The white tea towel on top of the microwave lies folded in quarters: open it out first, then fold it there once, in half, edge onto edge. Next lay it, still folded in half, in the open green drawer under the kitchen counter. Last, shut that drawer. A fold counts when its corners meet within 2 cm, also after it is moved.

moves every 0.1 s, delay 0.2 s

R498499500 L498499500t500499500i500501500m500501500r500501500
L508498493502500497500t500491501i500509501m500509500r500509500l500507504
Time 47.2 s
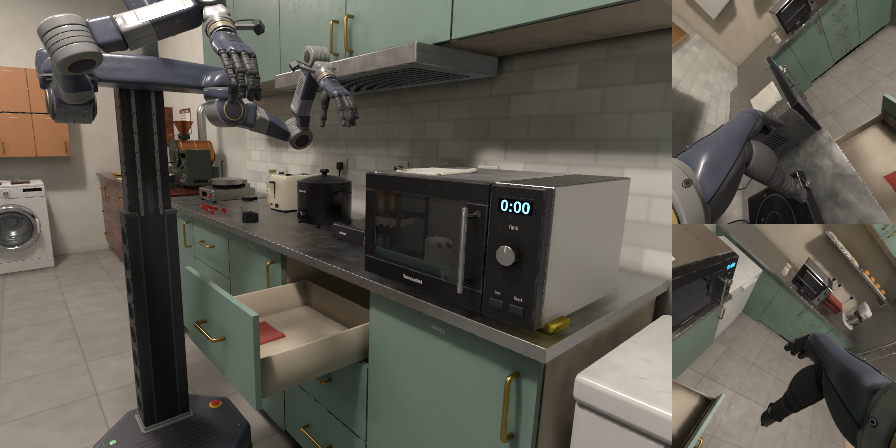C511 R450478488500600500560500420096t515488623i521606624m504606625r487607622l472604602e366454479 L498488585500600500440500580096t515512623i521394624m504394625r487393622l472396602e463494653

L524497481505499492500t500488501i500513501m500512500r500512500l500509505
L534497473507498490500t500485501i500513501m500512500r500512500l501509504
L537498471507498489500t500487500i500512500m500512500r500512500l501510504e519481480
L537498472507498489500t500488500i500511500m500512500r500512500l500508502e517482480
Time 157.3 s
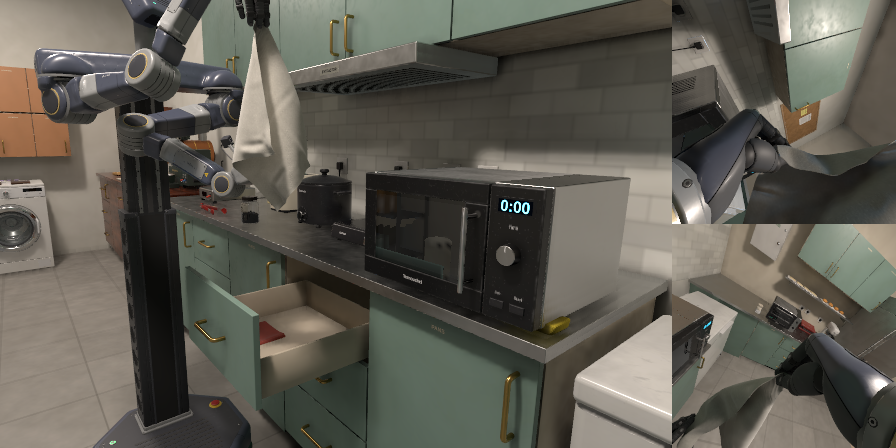C511 R463441486525595483552472419000t513542625i520551626m504551627r487547621l473549609e395465508 L477495509548452427423517438000t513460625i518450625m505450626r488453622l472451609e365497546

R509496505495487500500 L529483510510509501500
R509496505495487500500 L531482509511507501500
R509496506495487500500 L531482507511506500500e540536500
R509496506495487500500 L530482506511506500500e542512484
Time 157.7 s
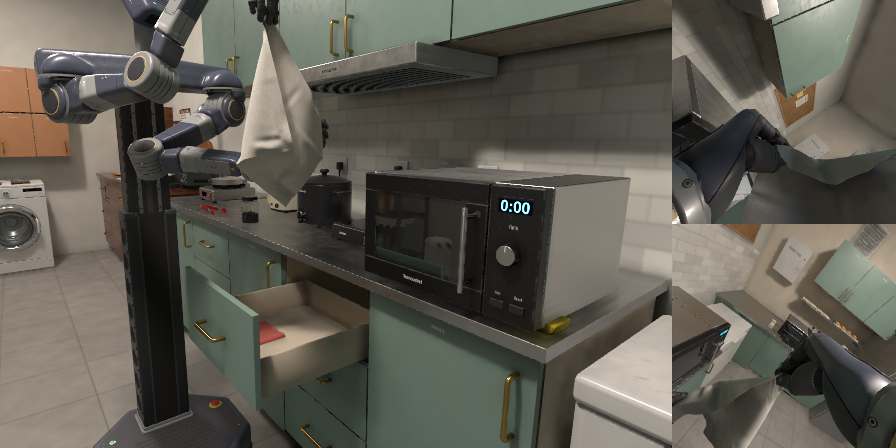C511 R467439488529594481567466434000t512542625i520551626m504551627r487547621l473549609e394466507 L490488512537465414415524453000t514460625i518450625m505450626r488453622l472451609e370514550

R510496506495486500500i500487495 L531482505513506500500m500508496e546492471
R511496506495486499500 L533481503514505500500e551481468
R512496506494485499500 L534480502515504499500e555479472
R512497507494485500500 L534479501516504498500e556478478
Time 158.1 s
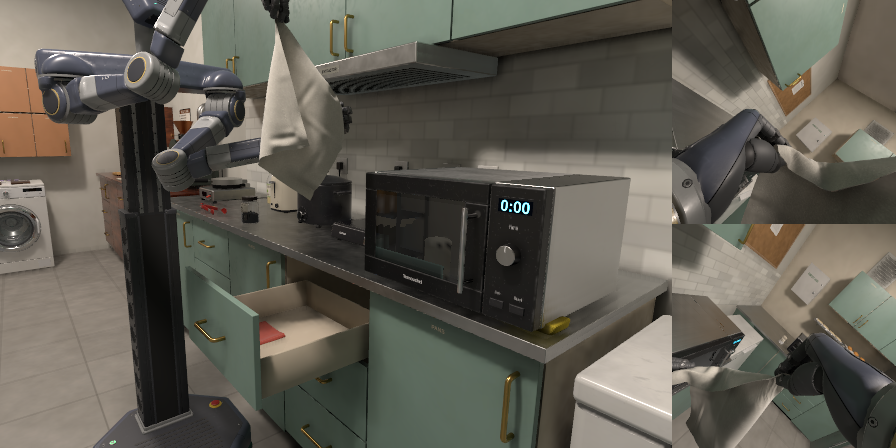C511 R472438491533592480579462452000t513542625i521551626m504551627r487547621l473549609e394466507 L504480515530481406412532465000t514460625i518450625m504450626r488453622l472451609e389521545

R513496508494485500500 L534479501516503497500e556478485
R514496509494485500500 L533479500516503497500
R514497509492486499500m501491495 L532479499517502496500
R514497508490488498500 L532478498516501496500
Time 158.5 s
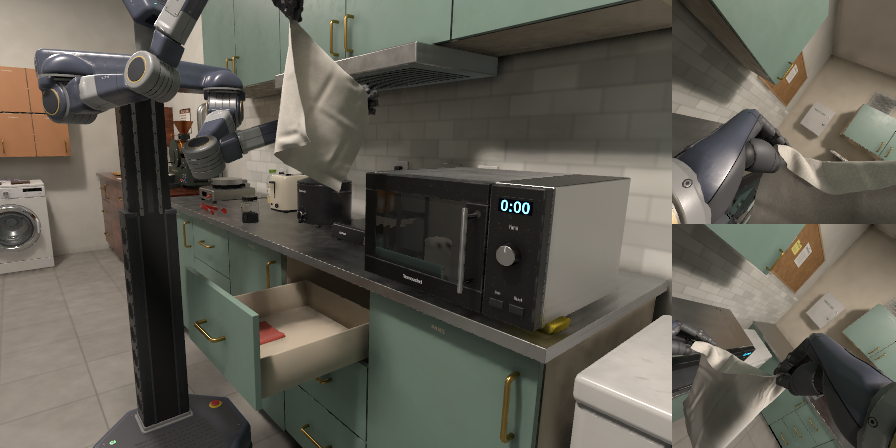C511 R479436493537590479587458475000t513542625i522550626m504551627r487547621l473549609e394466507 L519472515525503403411541479000t514460625i518450625m504450626r488453622l472451609e413511535

R514498509487490498500 L531478497516501496500
R515498510485491498500 L530478497516500495500
R515500510484492497500 L529479498515499494500
R515500510483493496500 L528480498514499494500e531476508
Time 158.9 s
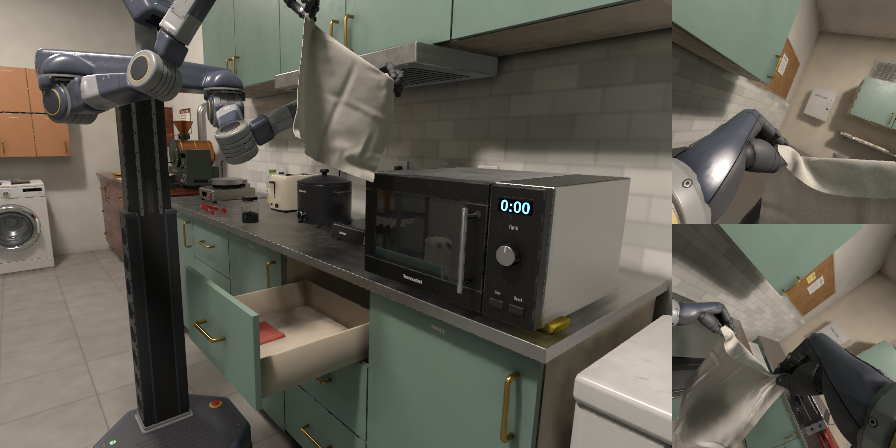C511 R487435497543585471589455499000t513542625i522550626m504551627r487547621l473549609e395465509 L534464514523526406414550492000t514460625i518450625m504450626r488453622l472451609e434502535

R515501510483493496500 L527481497514499495500e529477510
R515501509484492497500 L525482497513499495500e527480512
R515502509484492497500 L525483497512498494500
R516503509484493497500 L524484498511498494500
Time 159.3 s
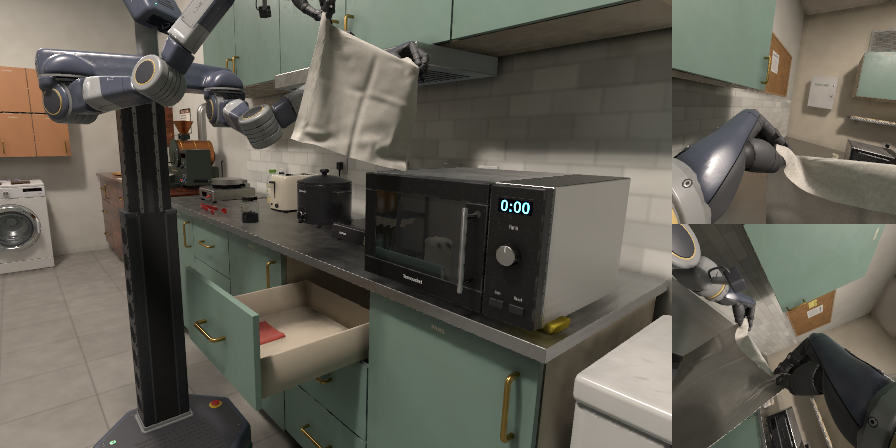C511 R495435501551574456586453521000t513542625i522550626m504551627r487547621l473549609e396467511 L548456513527545415418557504000t514460625i518450625m504450626r488453622l472451609e449492539

R516504510485493497500 L524485499510498494500
R515504510485493497500 L523486499509498494500
R515505509485493497500 L521488500508498494500
R515505508486493497500 L520489501508497494500
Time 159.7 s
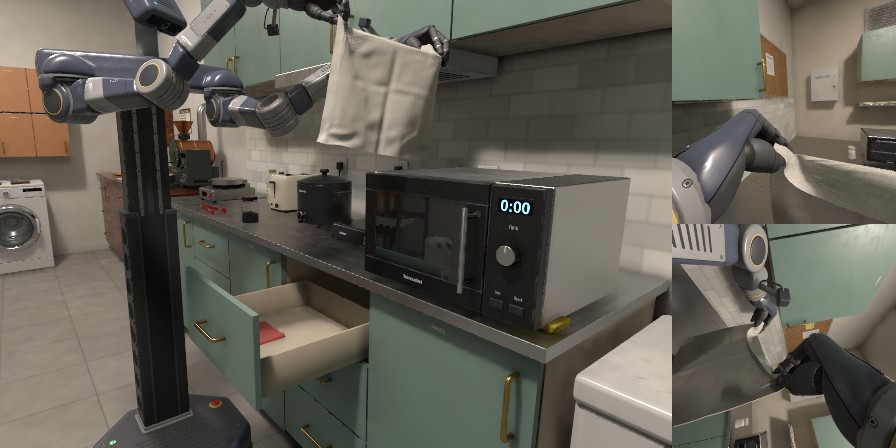C511 R504437505560559446580457541000t513542625i522550626m504551627r487547621l473549609e397469513 L560451512533556424423562512000t514460625i518450625m504450626r488453622l472451609e460484545

R514506508487494497500 L520490501507497494500
R514506508487494497500 L519491501507498494500
R514507508487494497500 L517494502507498494500
R513507508488494497500 L516495503506497494500
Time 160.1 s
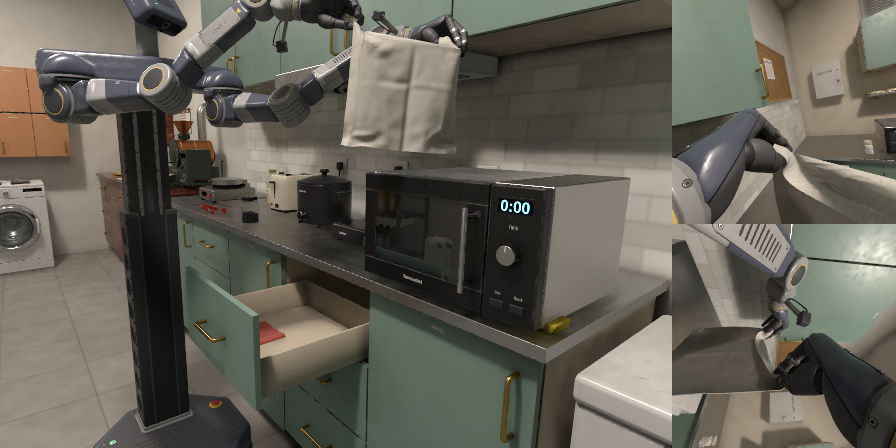C511 R513439508568543441573465559000t513542625i522550626m504551627r487547621l473549609e398472515 L572446513541562433428567519000t514460625i518449626m504450626r488453622l472451609e468476554

R512508507488495498500 L515496503506497495500
R511509507489495498500 L514497504507497495500
R510509507490495498500 L513498504507498494500
R510509506491495498500 L512501504506498494500
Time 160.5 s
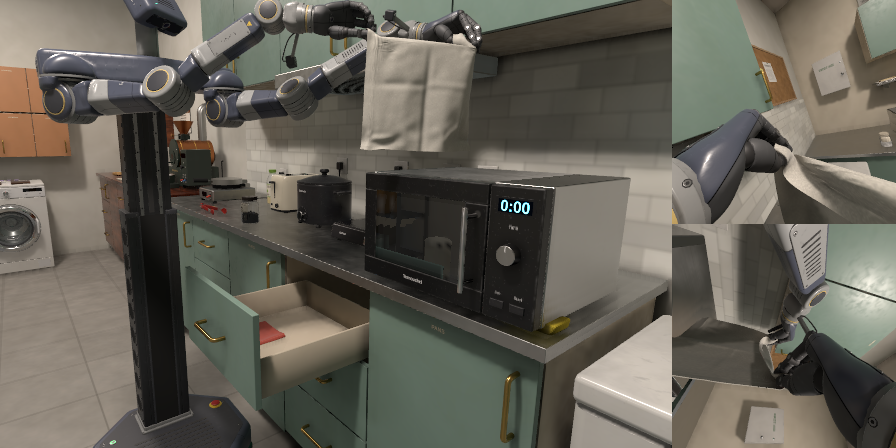C511 R519442511574531440567474569000t513542625i522550626m504551627r487547621l473549609e399472517 L579445514548565441432570522000t514460625i518449626m504451626r488453622l472451609e472472558

R509509505491496498500 L511502504506497494500
R507509505492497498500 L509503504507497494500
R503506504495498499500 L505502503505499496500
R499502502
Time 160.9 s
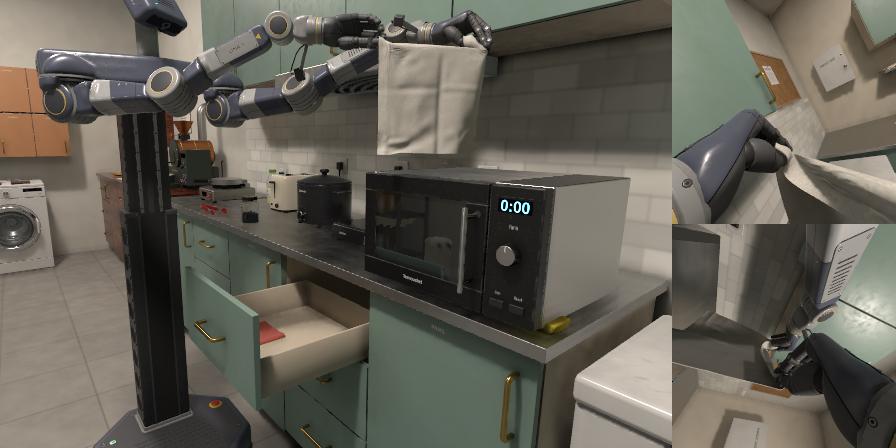C511 R525446513578520441562482577000t513542625i522550626m504551627r487547621l473549609e400472520 L586446516555566450437573528000t514460625i518449626m504451626r488453622l472451609e475468563

R496499501
hold
hold
hold
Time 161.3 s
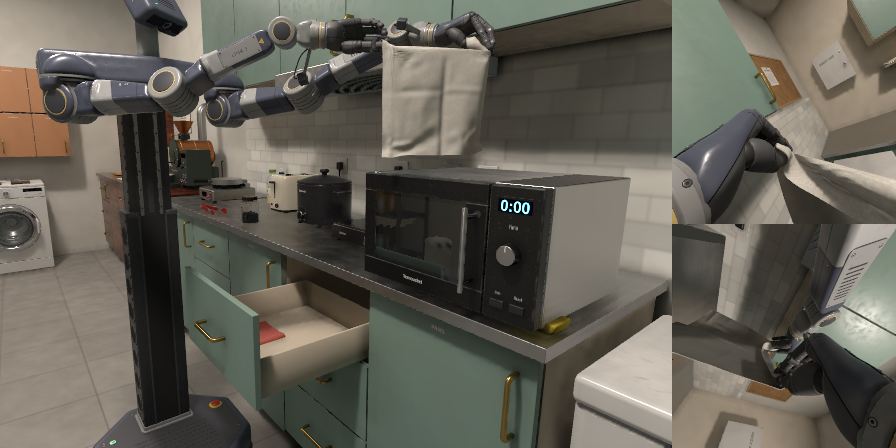C511 R526447514579518442561484578000t513542625i522550626m504551627r487547621l473549609e400472521 L588447517557567452439574529000t514460625i518449626m504451626r488453622l472451609e476467565

hold
hold
hold
hold
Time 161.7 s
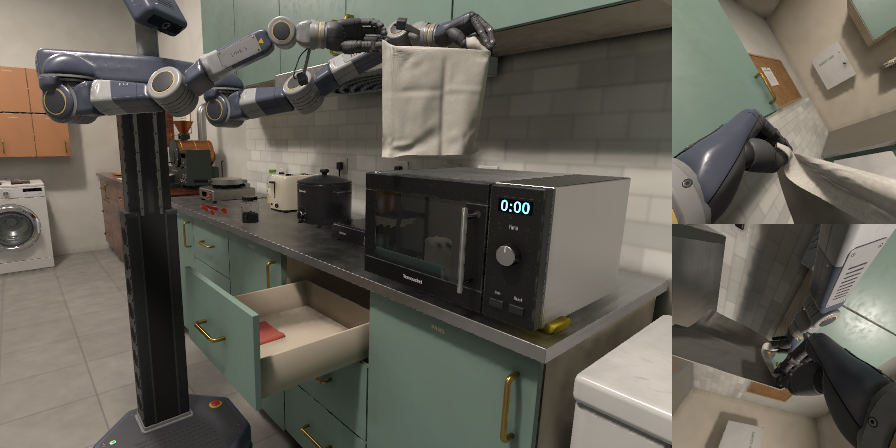C511 R526447514579518442561484578000t513542625i522550626m504551627r487547621l473549609e400472521 L588447516557567452439574529000t514460625i518449626m504451626r488453622l472451609e476467565

hold
hold
hold
hold
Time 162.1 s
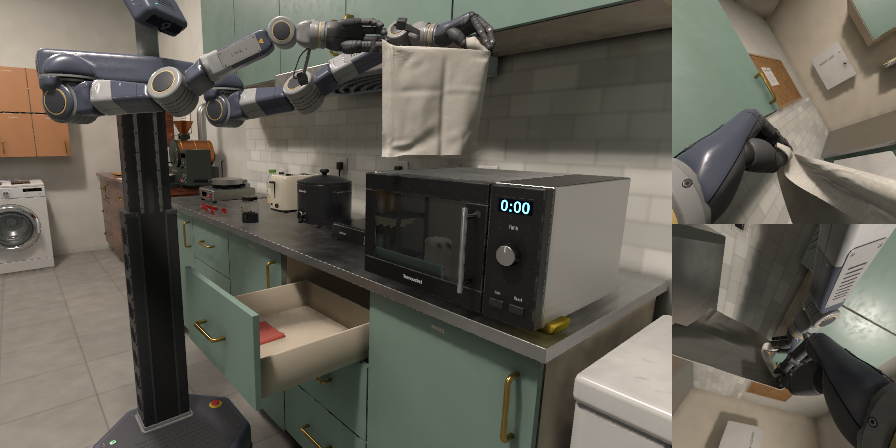C511 R526447514579518442561484578000t513542625i522550626m504551627r487547621l473549609e400472521 L587447516557566452439574529000t514460625i518449626m504451626r488453622l472451609e476467565

hold
hold
hold
hold
